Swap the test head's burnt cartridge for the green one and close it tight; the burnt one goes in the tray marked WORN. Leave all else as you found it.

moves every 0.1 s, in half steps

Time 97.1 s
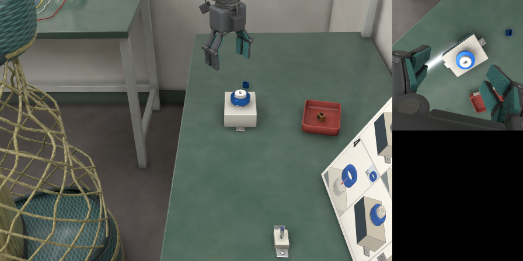C536 R515645523500600500584500554090e474475506

R500500500
hold
hold
hold
hold
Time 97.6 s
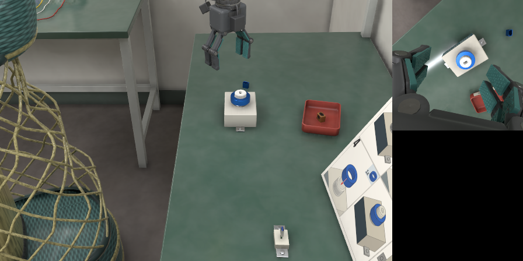C536 R515645523500600500584500554090e474475506

hold
hold
hold
hold
hold
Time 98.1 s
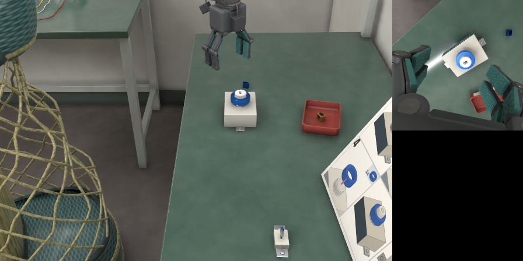C536 R515645523500600500584500554090e474475506

hold
hold
hold
hold
hold
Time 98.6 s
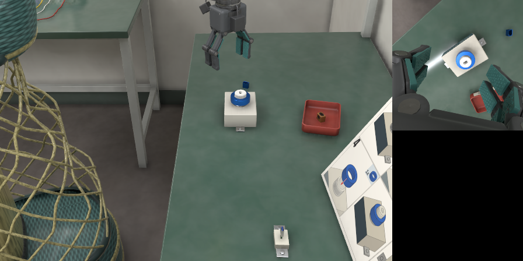C536 R515645523500600500584500554090e474475506

done
